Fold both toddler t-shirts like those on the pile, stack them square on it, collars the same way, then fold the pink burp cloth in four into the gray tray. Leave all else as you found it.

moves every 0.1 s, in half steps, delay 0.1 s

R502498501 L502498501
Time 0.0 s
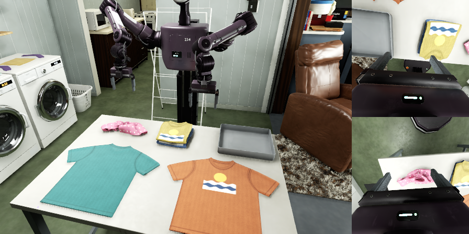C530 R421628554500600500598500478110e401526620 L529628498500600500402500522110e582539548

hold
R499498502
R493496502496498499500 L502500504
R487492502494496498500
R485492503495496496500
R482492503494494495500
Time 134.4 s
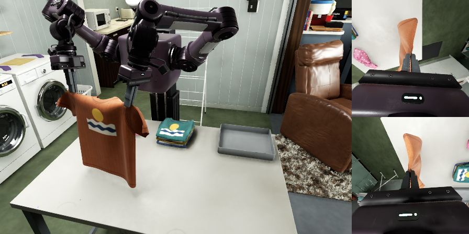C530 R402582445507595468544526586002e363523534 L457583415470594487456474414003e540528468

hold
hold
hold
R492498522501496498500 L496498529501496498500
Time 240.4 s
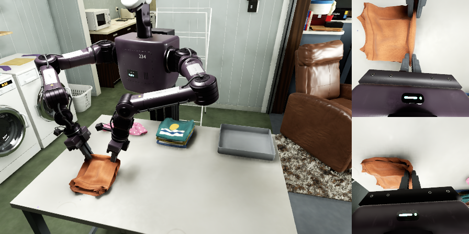C530 R401659445534594494518500598008e346577515 L427659441467594506517500598007e522576437

R498458496 L500458497501502498500
R500456497 L498456496
R500454497503498500500 L498454496503500500500e497474500
R500454497e510472488 L500452497
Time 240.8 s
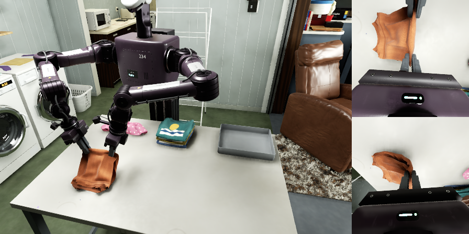C530 R401651444534594495518499598008e346573514 L427651440467594507518499598007e523571437

R501452496503500500500e508460491 L501452496503500500500
R500452497503500500500e511456491 L500452497504500498500
R500452497504500501500e514456491 L500452500504500498500
R500452497503500500500e515454492 L498452499503500500500
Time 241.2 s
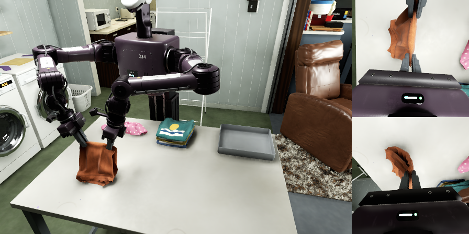C530 R401639443534594497517496598008e348563513 L426639439468594509518496598007e523566437

R500456503504500498500e514456496 L502456501503500500500
R502454507504502498500e514454499 L502454504504500498500
R504454511506502500500 L505454510506502500500
R506454518506502500500e509468502 L505452515506504500500e502474504
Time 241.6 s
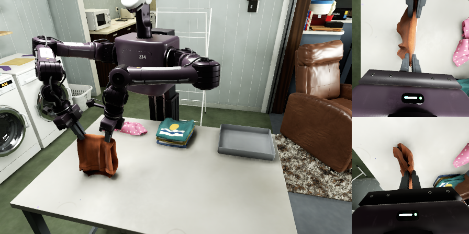C530 R401630443535594500518494598008e350554514 L427631439468594512518494598007e523562438

R510454525506504500500e506464511 L509454521506504500500e502464507
R511452530506504500500e505460515 L512454526507504498500e502468507
R512454535507504498500e504464517 L514456530507506498500e503470508
R515458537507506498500e501472517 L512458532507506498500e505468510
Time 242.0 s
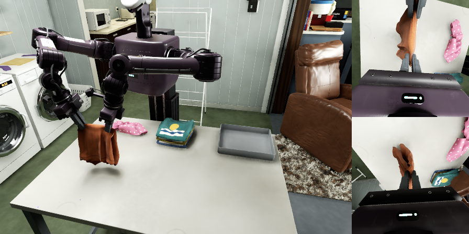C530 R403620449535593503521489597008e350546518 L429621443469593517521489597007e525555440

R515464537507506498500e500476518 L514464533507506498500e505474510
R514470539507506498500e501476520 L514470533507506498500e505476510
R515476537507506498500e500484516 L515476532507506498500e506476511
R515482534507506498500 L514482530507506498500e505484507
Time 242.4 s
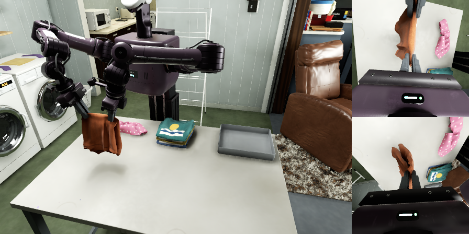C530 R406613456537593506525484596008e350541523 L431613450471593523525484595007e527549442

R514486533507504498500 L514488530507506498500e505492504
R515490534507504498500 L514488530507506498500e504498501
R517490536507506498500 L515488529507506498500
R517490536507506498500 L515490532507506498500
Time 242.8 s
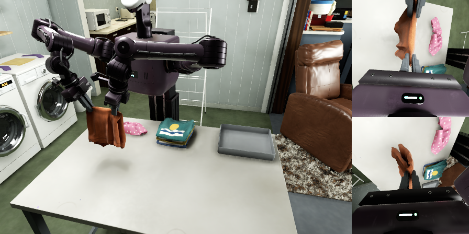C530 R409610464539592509529478593008e348541526 L435610457474592530529478593007e529548443

R518490537507504498500 L517490533506506500500
R518490537506506500500 L517490533504506498500
R518490537504506498500 L518492531505504497500
R518492537505506497500 L518492534507506498500
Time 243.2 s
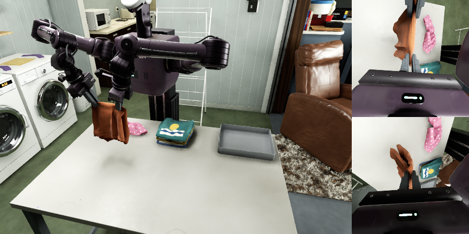C530 R413608471540591511532475591008e345543530 L438608463476591534533475591007e531548443

R520492538507506498500 L518492534507506498500
R521494540507506498500 L519494533505506497500
R521494540505504497500 L519494533505506497500
R521494542505504497500e493506515 L520494535507506498500
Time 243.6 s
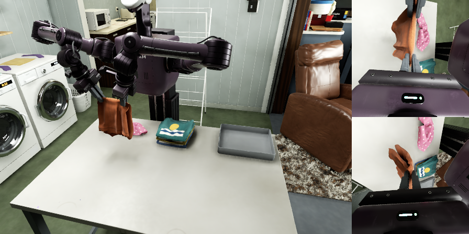C530 R417607479542590514536470589008e343545533 L442607470479590539536470588007e532549444

R521494542507506498500e493504515 L520494538507506498500
R523496541507506498500e494504513 L523496538507506498500
R524496542505506497500e491510513 L523496538505506497500e510498504
R524496542505506497500 L521498537505506497500
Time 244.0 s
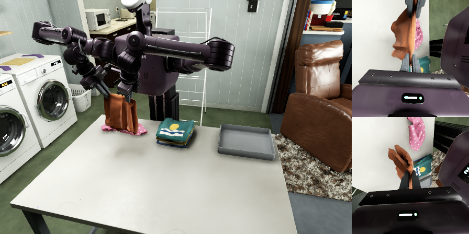C530 R422606489544588516539465585008e341546537 L447606479483588545539465585007e535550444

R521498540505506497500 L520498535504506498500
R515500526504504498500 L514500523
L506498508501502498500
hold
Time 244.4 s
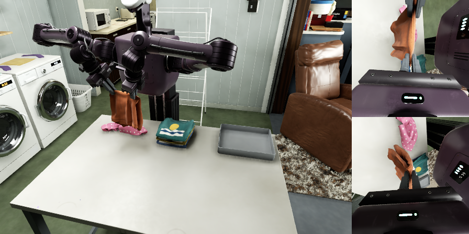C530 R425606495546587517541463583007e339548538 L449606483485587547541463583007e536550445

hold
hold
hold
hold
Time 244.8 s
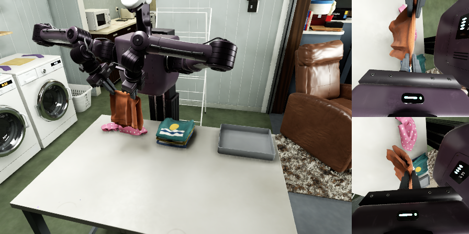C530 R425606494546587517541462583007e339548538 L449606483485587547541462583007e536550445

hold
B496502502
B488506506
B477510510
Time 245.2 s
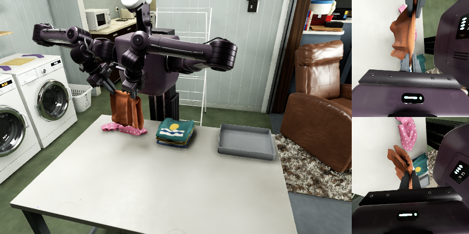C530 R426606495546587517540462583007e341548539 L450606483485587547541462583007e539550447

B467515515
B457519520
B450523523
B445524525
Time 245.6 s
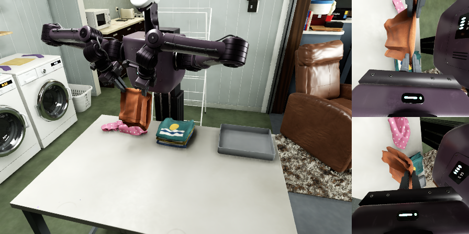C530 R445606507545587520535462586008e357548545 L470606497482587546536462585007e560550464

B443525526
B442526527
B443525526
B447523525
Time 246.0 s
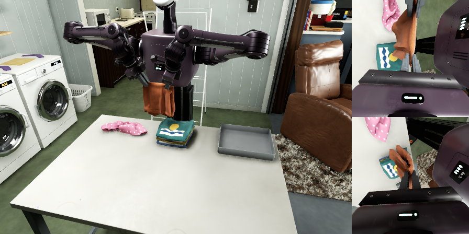C530 R470606524543587523529462588008e378548555 L495606516479587544529462588007e587550490

B453521523
L497500500500500500500 B460519519
B468515514
L496500499 B478510510
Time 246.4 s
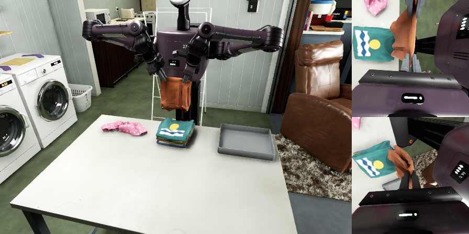C530 R487606537541587526523463590008e394548562 L513606531476587543524463590007e605550511

B489504505
hold
hold
hold
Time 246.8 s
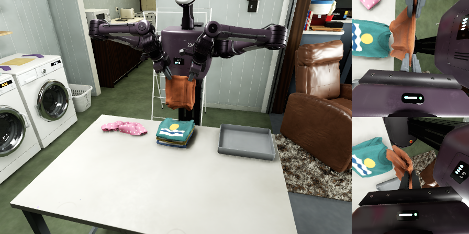C530 R488606539541587526523462590008e395548564 L514606533476587543523462590007e607550514

hold
hold
hold
hold
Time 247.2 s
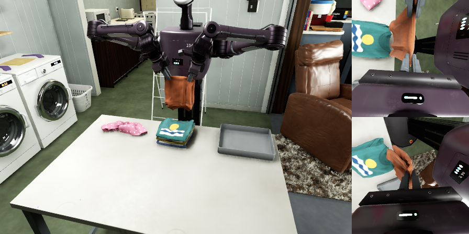C530 R489606539541587526523462590008e395548564 L515606533475587543523463590007e608550514

hold
hold
hold
hold
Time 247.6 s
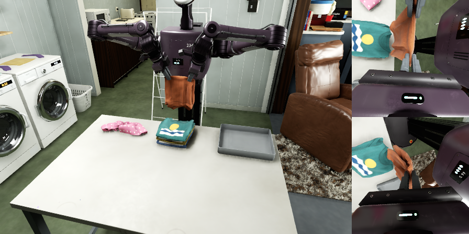C530 R489606539541587526523462590008e395548564 L514606533476587543523462590007e608550514

L502498504
hold
hold
hold
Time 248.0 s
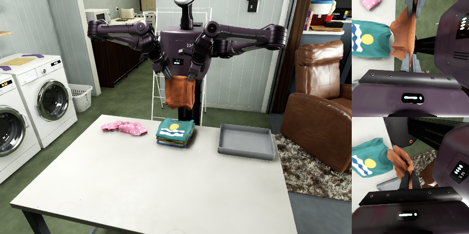C530 R489606539541587526523462590008e395548564 L514606533475587543523462590007e608550514

hold
hold
hold
hold
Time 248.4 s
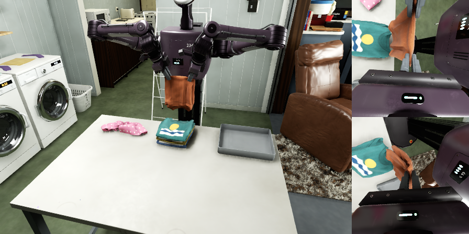C530 R489606539541587526523462590008e395548564 L514606533475587543523462590007e608550514

hold
hold
hold
hold
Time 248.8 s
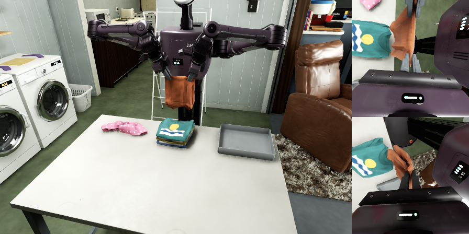C530 R489606539541587526523462590008e395548564 L514606533475587543523462590007e608550514

hold
hold
R503514503 L503514503
R504530501 L504530501
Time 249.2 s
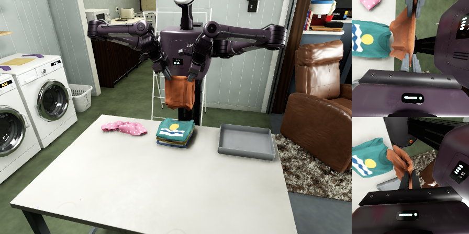C530 R489606539541587526523462590008e395549564 L514606533475587543523462590007e608551514

R503534500 L504534498
R504532498 L503532497
R503530497 L503530497
R500526497 L501528498
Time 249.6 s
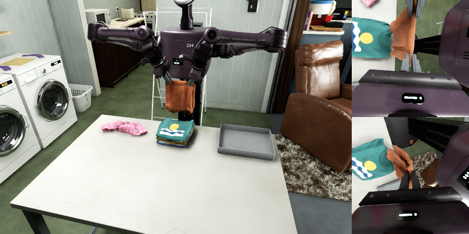C530 R489614539541587526522462590008e396551561 L515614532476587543523462590007e608554513

R498524493 L500526494
R498522487500500500500 L498524487
R496522483503500500500 L496520480503500500500
R494518476 L496516478
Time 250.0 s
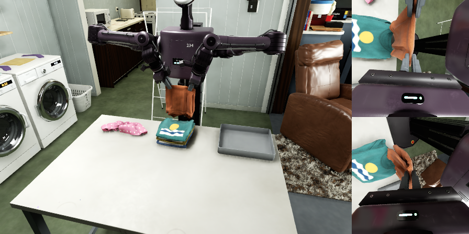C530 R489620535541587527522461589008e396554559 L515620529476587544523461589007e607556511

R494514471504500498500 L494514474504500498500
R492510469504500498500e513494485 L493510468504500498500
R492508467506500500500e514494481 L492508464506500500500
R492508461507500498500e519500475 L490510462507500498500
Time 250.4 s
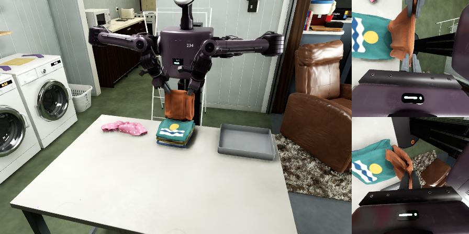C530 R487623529542586530522459588007e399553555 L513623523476585546523459588007e603557509

R490514460508500497500e521502473 L490514460508500497500
R490516457507500498500 L490516457508500497500
R489518458508500499500 L490518460507500498500e465494485
R490518462508500499500 L492518464507500498500e465488488
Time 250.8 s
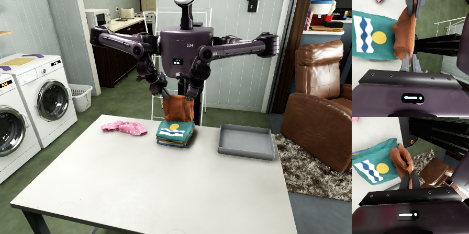C530 R485626519543583535521453586007e404554549 L511626513478583552522452585007e596556506

R496512480 L496510478e472492492
R500504497 Le490496496
hold
hold
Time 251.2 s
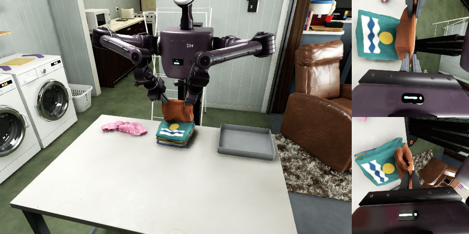C530 R484628515544582537521450584007e405554547 L510628509478581554522450584007e593555505

hold
hold
R500498500501500498500
hold
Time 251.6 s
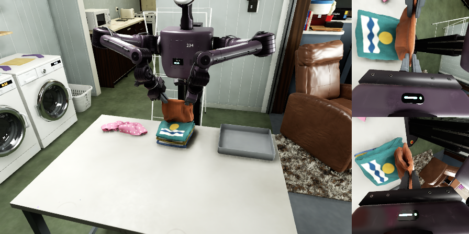C530 R484628515544582537521450584007e405554547 L510628509478581554522450584007e593555505

R500500503
hold
hold
hold
R496506489503500500500 L496508489504500501500
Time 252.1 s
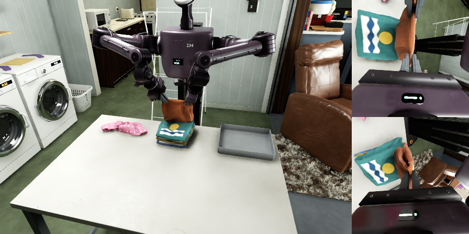C530 R484628515544581538521450584007e405554547 L510628509478581554522450584007e593555505

R494514476506500500500 L494518476508498499500
R494522471506500500500 L494522471507498498500
R494522474506500500500 L494522471504500498500
R494522476506500500500 L493522475504500498500
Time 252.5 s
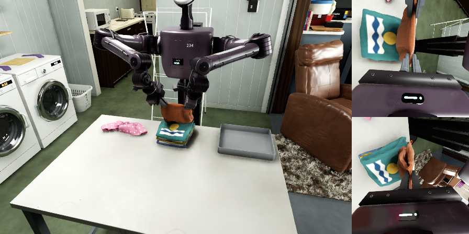C530 R483633509544580541521446582007e410555543 L508633503479579558521446581007e587556502

R494522479506500500500 L494524479506500500500
R493526478504500498500 L494526476506500500500
R493528475504500498500 L494526474504500498500
R493530475506502500500 L493528475504500498500
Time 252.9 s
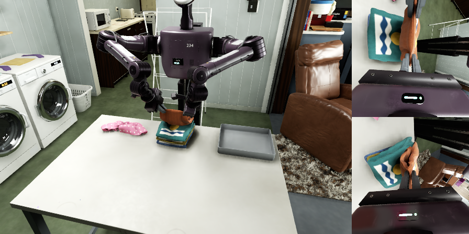C530 R481639502545577545520442579007e415557538 L507639496479576561521442579007e579559500

R494528476504502498500 L494530476504500498500
R496526478504500498500 L494528479
R494526479 L494524482503500500500
R496522483503500500500 L496522483503500500500
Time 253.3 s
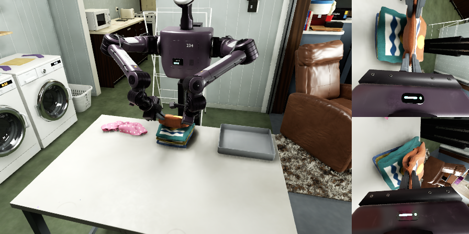C530 R480645497546575547520440577007e422560533 L505646491480574564520439577007e570561499

R496520486503500500500 L497520485503500500500
R496520486503500500500 L496520486
R498518487 L496520489501500498500
R498516490 L498518490504500498500
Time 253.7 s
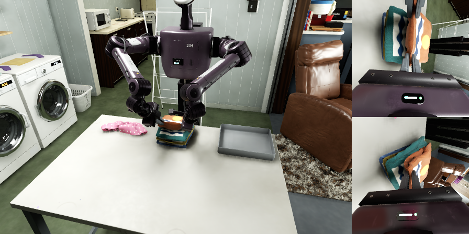C530 R479649493546574548520438576007e427563530 L505650488480574565520438576007e563564498

R497514492503500500500 L498514490
R497514492 L498512493
R500512494 L500512494
R500506500
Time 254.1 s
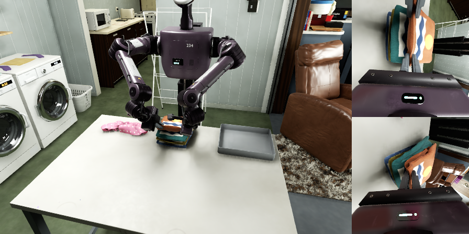C530 R478653491546574549520437575007e432565528 L504653485481573566520437575007e558566499

hold
hold
hold
hold
hold
